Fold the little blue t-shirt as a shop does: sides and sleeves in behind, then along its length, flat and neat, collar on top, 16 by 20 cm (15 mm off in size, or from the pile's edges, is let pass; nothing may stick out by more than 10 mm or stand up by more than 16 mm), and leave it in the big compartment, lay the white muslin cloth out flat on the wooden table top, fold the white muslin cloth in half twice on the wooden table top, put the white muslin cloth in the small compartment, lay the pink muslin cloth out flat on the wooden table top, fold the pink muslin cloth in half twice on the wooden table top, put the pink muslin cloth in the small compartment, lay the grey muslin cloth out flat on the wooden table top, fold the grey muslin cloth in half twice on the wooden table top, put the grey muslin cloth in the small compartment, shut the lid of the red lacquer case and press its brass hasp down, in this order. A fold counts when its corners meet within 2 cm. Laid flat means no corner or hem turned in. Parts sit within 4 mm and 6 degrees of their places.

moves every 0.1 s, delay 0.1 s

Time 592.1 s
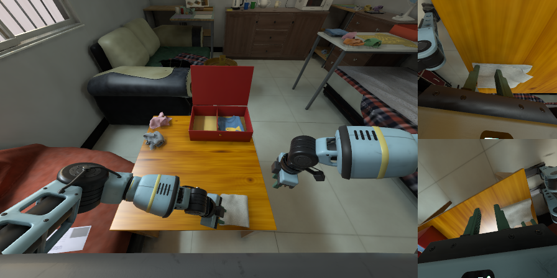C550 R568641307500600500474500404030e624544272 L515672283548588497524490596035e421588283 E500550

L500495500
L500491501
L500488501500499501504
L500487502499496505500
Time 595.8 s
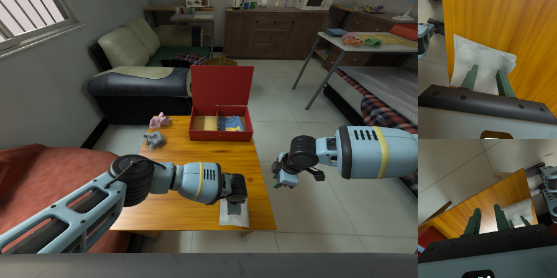C550 R568641307500600500474500404030e624544272 L525672293505600500501500600041e453585285 E500550

L500503500
L500501500500500500497
hold
hold
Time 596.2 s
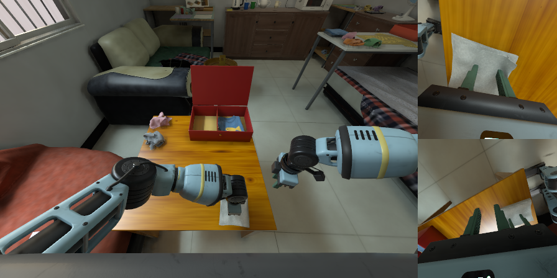C550 R568641307500600500474500404030e624544272 L525673294505600500501500600038e453585285 E500550

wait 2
L500501497
L500501495500499500503
L500501491
L499501488e499499501
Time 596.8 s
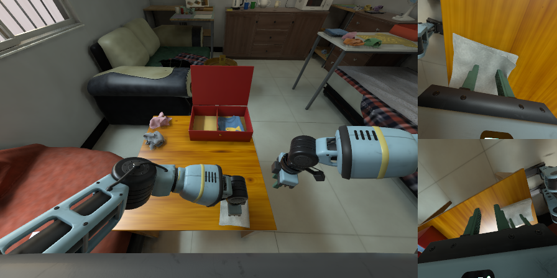C550 R568641307500600500474500404030e624544272 L525673292505600500500500600041e453585285 E500550

L499501487500500500497
L500501487
L499501487
L499501486
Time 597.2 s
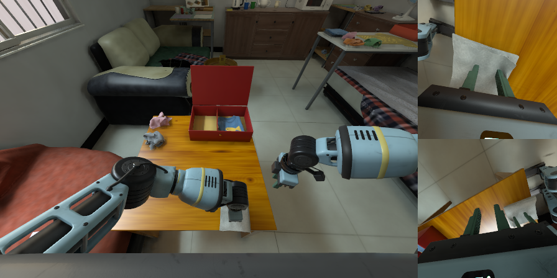C550 R568641307500600500474500404030e624544272 L525673287505600500500500600038e452585285 E500550

L500501487
L500501488
L500501489499500500503
L499501493
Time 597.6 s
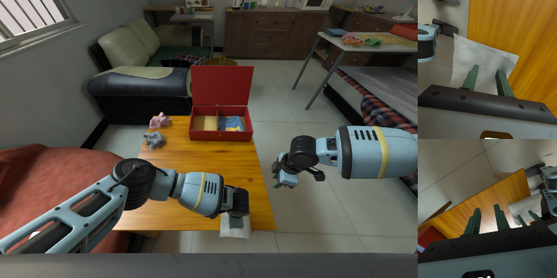C550 R568641307500600500474500404030e624544272 L525673282505600500500500600039e452586285 E500550

L499501496500500500497
hold
hold
L500501500
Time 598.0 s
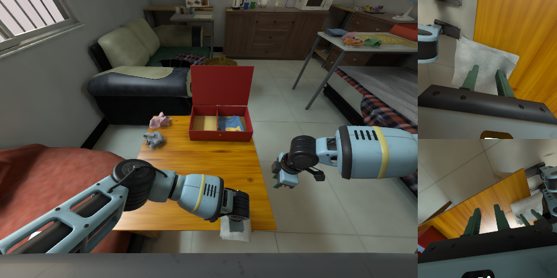C550 R568641307500600500474500404030e624544272 L525673280505600500501500600038e452587285 E500550

hold
hold
L499496500501500500503
L499491499502500499500
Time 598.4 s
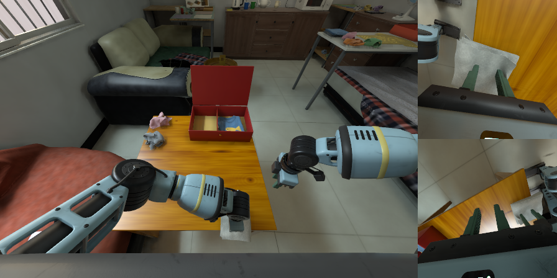C550 R568641307500600500474500404030e624544272 L525673280505600500500500600038e452586285 E500550

L498485499505500499500
L498483498507500500500e499488507
L497485495511500501500
L497489492514500500504
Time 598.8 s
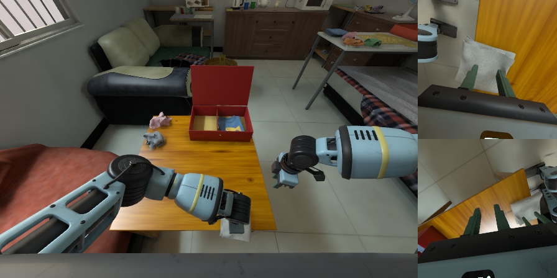C550 R568641307500600500474500404030e624544272 L524666280505599509501491600041e451582287 E500550

L496491488516500500500
L496492485517500500503
L496493482517500500500
L496495481516500500500e514512490
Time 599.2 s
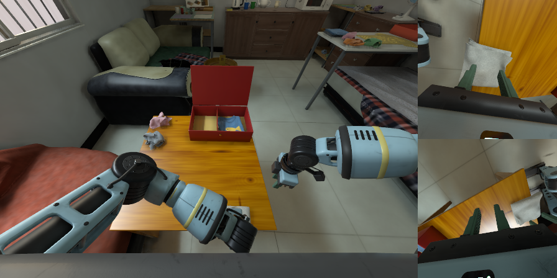C550 R568641307500600500474500404030e624544272 L523662274506594533501466594048e455583286 E500550

L496496481516500500500e512519485
L497497482517500500504e510524480
L497498485517500500500e509525478
L496500486517500500500e508524478
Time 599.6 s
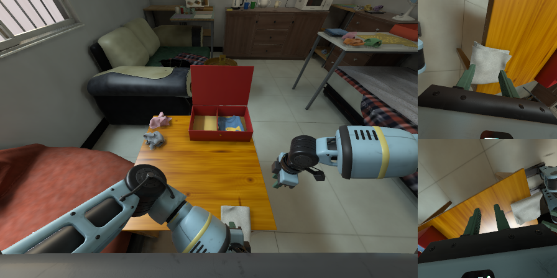C550 R568641307500600500474500404030e624544272 L521661266506583556501444583052e459593278 E500550

L496502487517500500500e507524476
L496505487517500500500e506524474
L496508488516500500500e506523473
L496509490516499500500e504522472
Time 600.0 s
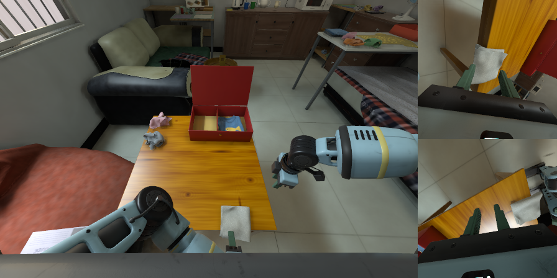C550 R568641307500600500474500404030e624544272 L519662260506566575501425566052e462603267 E500550

L498510492517500500500e503521471
L499512494516500499500e499521470
L499514500512500499500e495518474
L499517507509500500500e493514480
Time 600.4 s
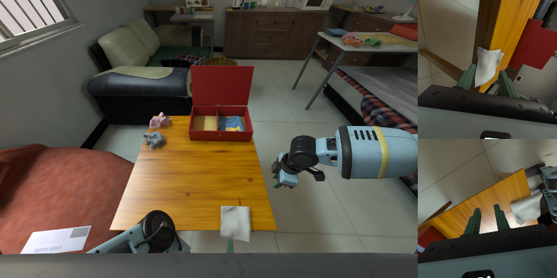C550 R568641307500600500474500404030e624544272 L518667257506546589500411546052e462612254 E500550

R500500500 L500518513506500500500e493510486
L500516517504500500500e492508491
L500511520502501500500e490505496
L500507520501501500500e490503500
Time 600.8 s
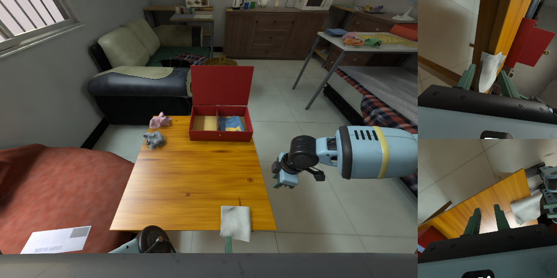C550 R568640306500600500474500404030e624544272 L518674263505538592500407538052e458615250 E500550

L500504517e492502501
L500502512e494501501
L500500506e496500501
hold
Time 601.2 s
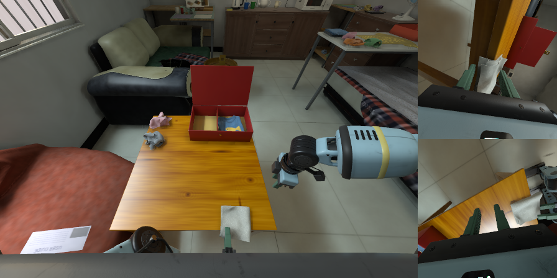C550 R568641307500600500474500404030e624544272 L518675270506537593500407537052e456616250 E500550

hold
L500499500
L500497500501500500496e497503497
L500496500e495504495
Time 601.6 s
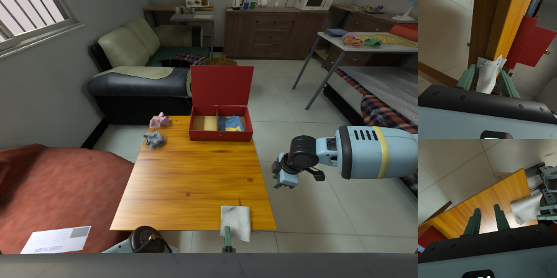C550 R568641306500600500474500404030e624544272 L518675270506537593500407537048e455616250 E500550

L500495498502500500495e496503494
L500495497503500500500e498503494
L500496495503500500492e498504493
L500496496503500500500e498504493
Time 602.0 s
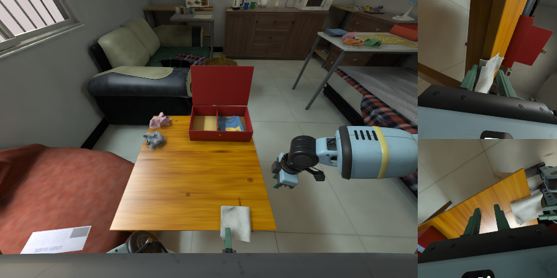C550 R568641306500600500474500404030e624544272 L518673269506534594500406534035e454618247 E500550

L500495497502500500495e497503493
L500496497502500500500e497503494
L500497498e498503495
hold
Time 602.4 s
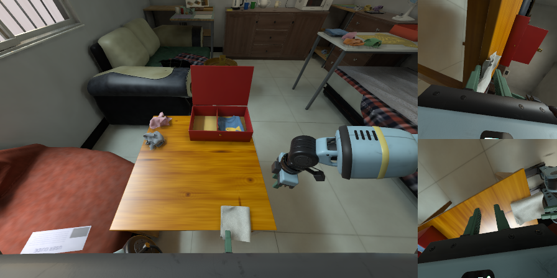C550 R568641306500600500474500404030e624544272 L518671267506531595501405531030e452619245 E500550

hold
hold
L500501501501500500497
L500501503501500500494e498502495
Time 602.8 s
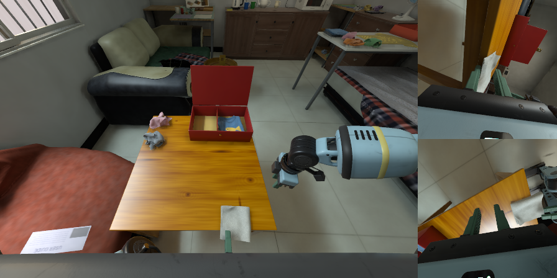C550 R568641307500600500474500404030e624544272 L518671268506530595500405531030e452619244 E500550

L500501504501500500500e497503493
L499502505502500500500e497503494
L500502504502500500500e498503495
L500501503e499503495
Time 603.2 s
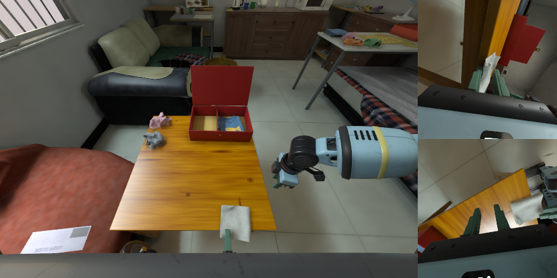C550 R568641306500600500474500404030e624544272 L518672269506528596500404528024e451620242 E500550

L500501502501500500500
L500500501501500500497
hold
hold
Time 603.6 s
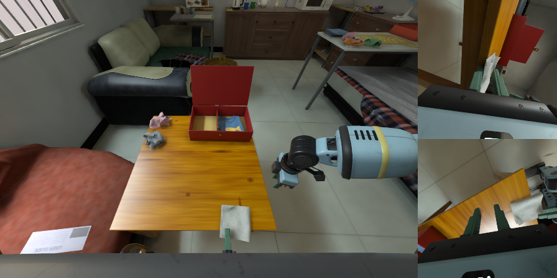C550 R568641307500600500474500404030e624544272 L518672270506527596501404527021e451621241 E500550

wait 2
L500501499500500500495
L500502499500500500490e498502495
L500503499e498502494
L500503499500500500497
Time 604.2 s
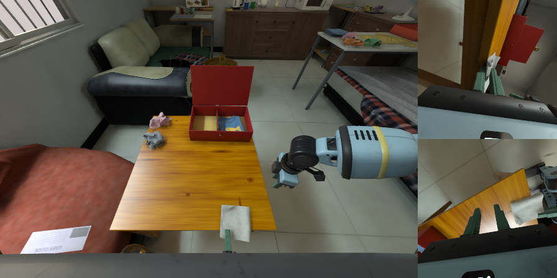C550 R568641306500600500474500404030e624544272 L518673270506527596500404527011e451621239 E500550

hold
L500502499500500500495
L500503499
hold
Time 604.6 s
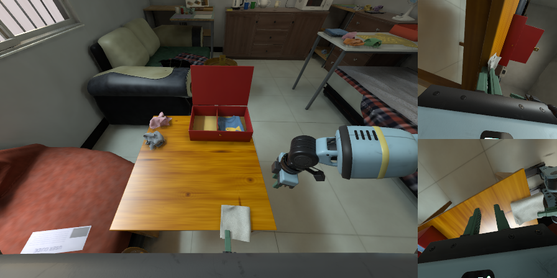C550 R568641307500600500474500404030e624544272 L518673270506527596500404527003e451621239 E500550

hold
L500499498497500500500
L499492498496501500500e489502501
L499482500496500500500e484502501
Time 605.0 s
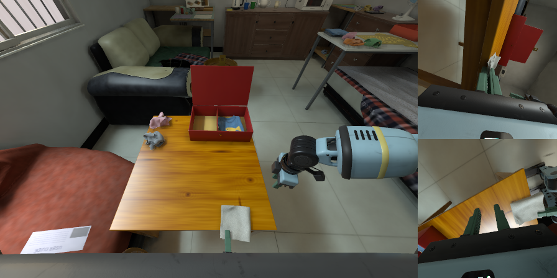C550 R568641306500600500474500404030e624544272 L518672269506528596500404528003e449622239 E500550

L499474502496500500500
L498470504496500500500
L496469508496500500500e483500505
L495469510495500500500e482501500
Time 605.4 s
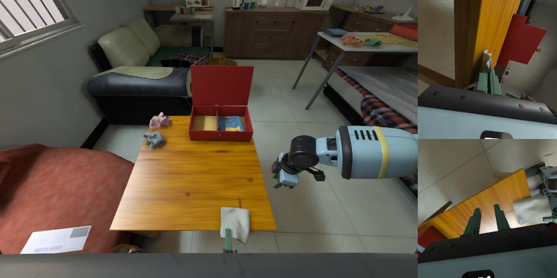C550 R568641306500600500474500404030e624544272 L518661270506535594501406535003e442622242 E500550

L494471512495500500500e483501498
L493472514496500500500e486500502
L491473515496500500500e488498507
L489474517497499500500e486499503
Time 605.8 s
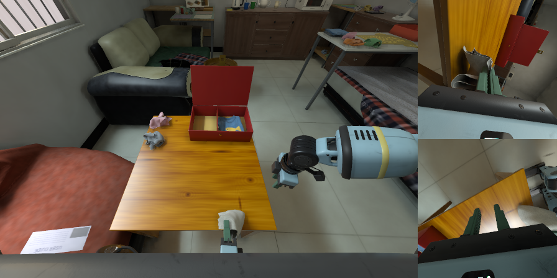C550 R568641306500600500474500404030e624544272 L515648276506542590501409542003e435621243 E500550

L488475518497499500500e486499501
L486477519497500500500
L486479521496500500500
L486482522497500500500
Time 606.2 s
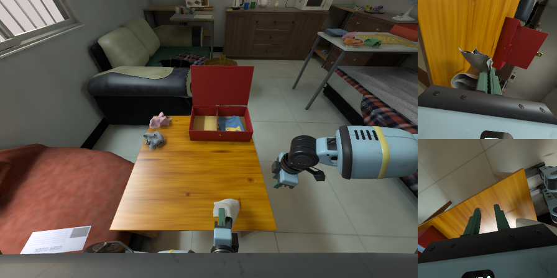C550 R568641307500600500474500404030e624544272 L509637284506547588501412547003e429620246 E500550

L486485522497500500500
L486488522
L486489522
L486489522499500500500
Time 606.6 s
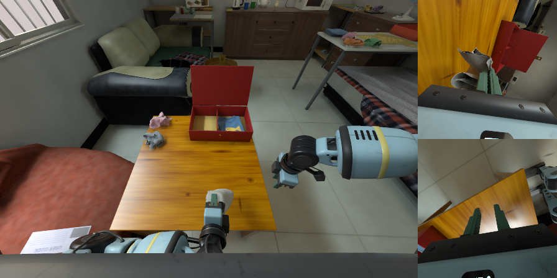C550 R568641307500600500474500404030e624544272 L503631294506550586500414551003e423617251 E500550

L486489523e486490514
L485490523
L485490524499500500500
L485491525
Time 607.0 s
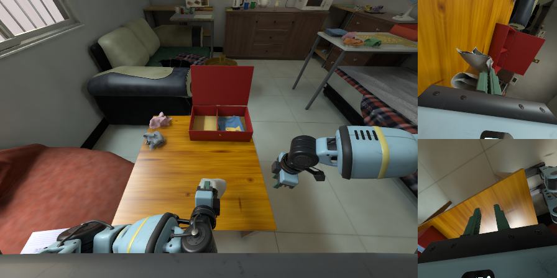C550 R568641306500600500474500404030e624544272 L497626304506551586500414551003e417613256 E500550

L485491525499500500500
L485491525
L485492525499500500500
L484493526e486486511
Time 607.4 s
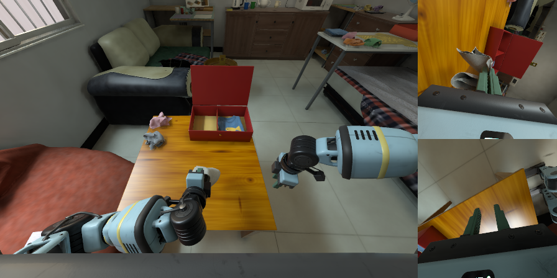C550 R568641306500600500474500404030e624544272 L490622315506553585500415553003e411608260 E500550

L484493527499500500500
L484493528
L484494528499500500500
L483495529499500500500
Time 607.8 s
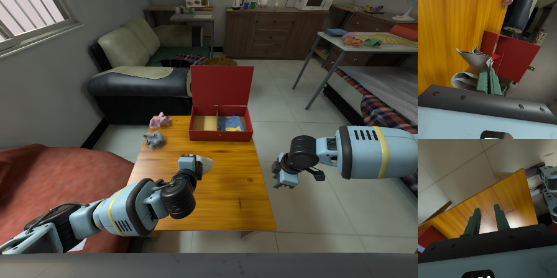C550 R568641307500600500474500404030e624544272 L483619327506554584500416554003e405603264 E500550

L483496529
L483496529499500500500
L483497529
L483497529
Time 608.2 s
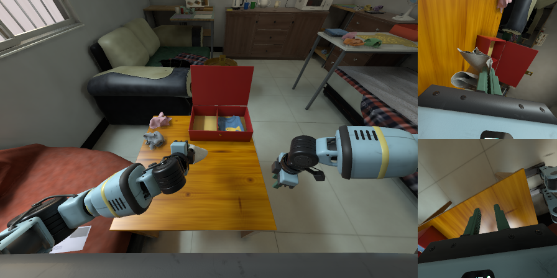C550 R568641307500600500474500404030e624544272 L475618340506555583500416555003e401598266 E500550

L484499527499500500500
L488499522e495489507
L492500514
L496500507
